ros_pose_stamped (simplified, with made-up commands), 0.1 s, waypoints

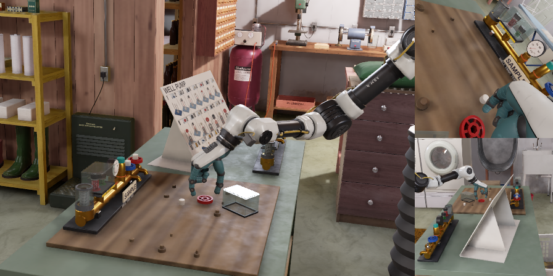R 491 -543 928, 0 0 -100, 87 -50 0, 35, tips 15 13 124, 15 81 126, 7 44 74, -10 40 66, -22 39 60. Base. Camera 1521 373 1482, -72 -64 -28, -67 74 4
pose: {position: {x: 0.4910, y: -0.5432, z: 0.9275}, orientation: {x: 0.865, y: 0.501, z: -0.001, w: 0.002}}
gripper: {position: 0.0348}
thumb: {thumb_x: 0.0147, thumb_y: 0.0126, thumb_z: 0.1245}
index: {index_x: 0.0148, index_y: 0.0811, index_z: 0.1255}
middle: {middle_x: 0.0066, middle_y: 0.0439, middle_z: 0.0738}
ring: {ring_x: -0.0102, ring_y: 0.0399, ring_z: 0.0657}
little: {little_x: -0.0217, little_y: 0.0392, little_z: 0.0599}
base: {forward: 0.0000, left: 0.0000, turn_left: 0.000}

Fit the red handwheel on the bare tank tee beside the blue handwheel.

pose: {position: {x: 0.4909, y: -0.5423, z: 0.9081}, orientation: {x: 0.866, y: 0.501, z: -0.002, w: -0.002}}
gripper: {position: 0.0352}
thumb: {thumb_x: 0.0155, thumb_y: 0.0130, thumb_z: 0.1244}
index: {index_x: 0.0148, index_y: 0.0806, index_z: 0.1256}
middle: {middle_x: 0.0066, middle_y: 0.0436, middle_z: 0.0731}
ring: {ring_x: -0.0103, ring_y: 0.0402, ring_z: 0.0654}
little: {little_x: -0.0214, little_y: 0.0393, little_z: 0.0600}
base: {forward: 0.0001, left: 0.0001, turn_left: 0.001}
